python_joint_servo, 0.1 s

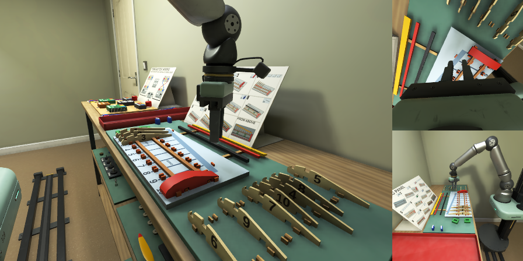R joints 17 25 7 100 -4 55 47, 542 -100 107, 0 0 -100, -82 -57 0, 21. Torso joints 488. Camera 265 -420 250, 54 78 -30, 82 -57 1
arm.servo_j([0.295, 0.443, 0.126, 1.741, -0.066, 0.963, 0.817])
arm.gripper.move(0.021)
torso.move(0.488)

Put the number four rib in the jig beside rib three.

arm.servo_j([0.342, 0.518, 0.058, 1.615, -0.029, 1.008, 0.903])
